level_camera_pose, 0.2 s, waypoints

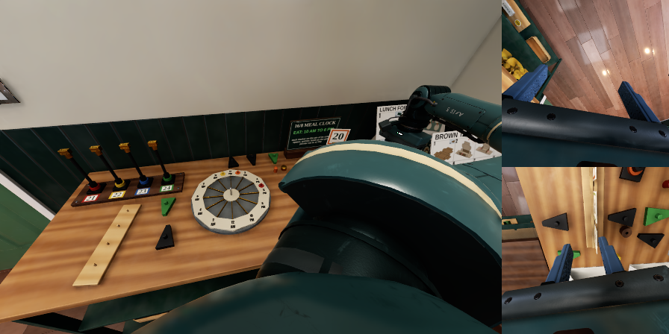R 471 358 465, -1 100 1, -34 -1 94, 41. L -473 285 -277, -1 100 0, -50 0 -86, 110. Base. Head -53 40. Camera 571, 0 64 77, 100 0 0
R618590366499600501466499594041 L382571181499600500450500414110 B500500500 E500500

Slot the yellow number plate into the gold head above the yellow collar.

R626600364499600501473499596041
